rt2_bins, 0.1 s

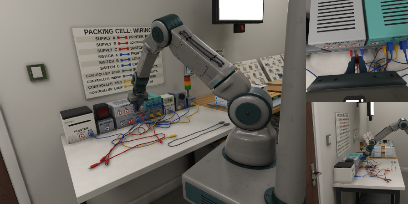R 720 -47 110, 46 -9 -88, -21 -98 0, 11. Base. Camera -139 569 415, 73 -64 -25, -68 -73 -10

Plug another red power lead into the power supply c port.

0 128 128 128 128 128 128 255 128 128 128
